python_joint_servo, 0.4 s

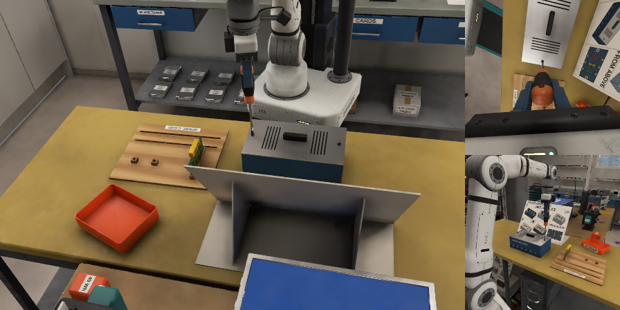R joints -12 9 85 0 86 -109, 522 104 1148, 0 1 -100, 85 52 1, 31. Torso joints 399. Camera 1295 542 1712, -62 -40 -67, -49 87 -7
arm.servo_j([-0.217, 0.159, 1.479, 0.008, 1.498, -1.901])
arm.gripper.move(0.031)
torso.move(0.399)

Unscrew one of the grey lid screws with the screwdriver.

arm.servo_j([-0.224, 0.164, 1.481, -0.001, 1.488, -2.450])
arm.gripper.move(0.000)
